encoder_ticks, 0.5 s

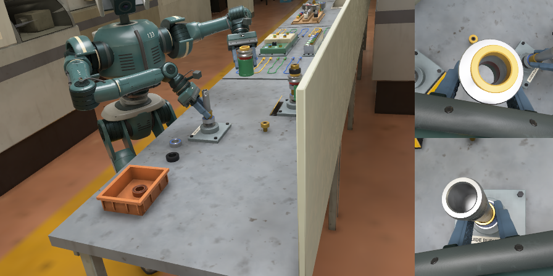R joints 80 18 -89 110 -127 65 50, 445 88 86, 41 45 -79, 74 -67 0, 31. L joints 120 81 -104 124 -86 65 15, 444 282 223, 53 -30 -79, -50 -87 0, 57. Torso joints 373. Base. Camera 1579 -593 617, -78 46 -43, 55 83 -11
2961,2255,1037,3295,602,2784,2612,31,3417,2975,869,3464,1065,2783,2219,57,373,0,0,2048

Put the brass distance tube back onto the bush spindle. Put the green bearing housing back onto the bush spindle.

2961,2257,1036,3297,600,2784,2613,49,3419,2976,871,3464,1067,2785,2219,48,373,0,0,2048
